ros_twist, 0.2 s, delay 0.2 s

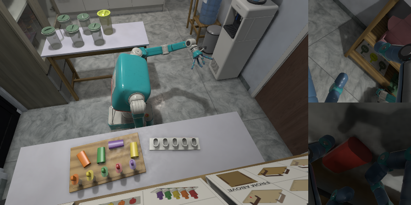R 228 -405 29, -20 -49 -85, 92 -39 1, 56, tips 0 -49 124, 19 0 91, 0 20 124, -19 0 91. L 677 65 781, 34 -83 -44, -5 -48 88, 54, tips 0 34 123, 95 0 110, 0 -33 123, -95 0 110. Base. Camera 142 -932 1732, 7 57 -82, 99 -12 0

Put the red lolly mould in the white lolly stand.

right_twist: {linear: {x: 0.000, y: -0.008, z: -0.022}, angular: {x: 0.00, y: 0.00, z: 0.00}}
right_gripper: {position: 0.056}
right_thumb: {thumb_x: 0.000, thumb_y: 0.000, thumb_z: 0.000}
right_index: {index_x: 0.000, index_y: 0.000, index_z: 0.000}
right_middle: {middle_x: 0.000, middle_y: 0.000, middle_z: 0.000}
right_ring: {ring_x: 0.000, ring_y: 0.000, ring_z: 0.000}
left_twist: {linear: {x: 0.000, y: 0.000, z: 0.000}, angular: {x: 0.00, y: 0.00, z: 0.00}}
left_gripper: {position: 0.054}
left_thumb: {thumb_x: 0.000, thumb_y: 0.000, thumb_z: 0.000}
left_index: {index_x: 0.000, index_y: 0.000, index_z: 0.000}
left_middle: {middle_x: 0.000, middle_y: 0.000, middle_z: 0.000}
left_ring: {ring_x: 0.000, ring_y: 0.000, ring_z: 0.000}
cmd_vel: {linear: {x: 0.000, y: 0.000}, angular: {z: 0.00}}
